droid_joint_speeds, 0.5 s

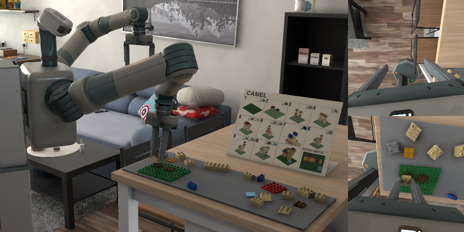R joints -57 138 50 134 -74 68 51, 404 -238 945, -16 -7 -98, 43 -90 0, 30. L joints 124 48 -93 105 -61 105 -84, 518 267 1204, 0 0 -100, 58 -82 0, 128. Torso joints 673. Base. Camera -225 -1763 1546, 40 88 -26, 91 -41 1

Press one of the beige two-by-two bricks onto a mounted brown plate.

[-0.02, 0.00, -0.01, 0.01, -0.04, -0.01, 0.01, 1.00, 0.00, 0.00, 0.00, 0.00, 0.00, 0.00, 0.00, 0.00, 0.000, 0.000, 0.000, 0.000]
